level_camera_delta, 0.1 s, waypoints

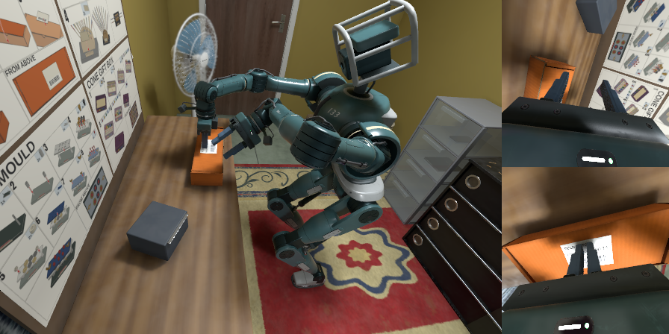R -116 561 787, -2 100 -2, -6 2 100, 8. L -42 472 646, -76 56 -33, -55 -82 -14, 60. Base. Camera 634, 7 64 77, 99 -11 0

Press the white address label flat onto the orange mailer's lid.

R499506501500500499501 L497501500500501501500 B500500500
